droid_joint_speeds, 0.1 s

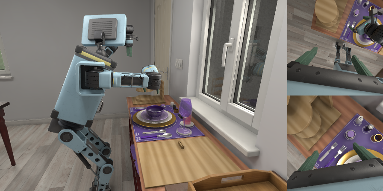R joints 110 7 -86 92 -110 74 38, 509 101 165, 27 31 -91, 74 -67 -1, 110. L joints 159 50 -86 107 131 -115 68, 355 246 470, 0 0 -100, 0 -100 0, 110. Torso joints 414. Base. Camera 79 -1151 524, 27 92 -29, 96 -28 -1

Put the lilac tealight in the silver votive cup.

done
